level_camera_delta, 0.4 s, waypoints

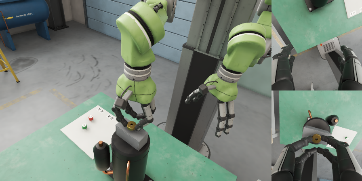R 14 375 352, 0 100 0, -92 0 39, 19, tips 18 -17 146, 18 17 146, -18 6 142, -18 -6 142. L 253 423 432, -11 99 0, -43 -5 90, 126, tips 18 74 147, 18 -74 147, -18 -74 147, -18 74 147. Base. Camera 659, 3 61 79, 100 -5 0

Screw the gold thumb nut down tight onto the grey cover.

R505500496499555501485t500514494i500481493m500493497r500507497 L500500500500500500500 B500500500
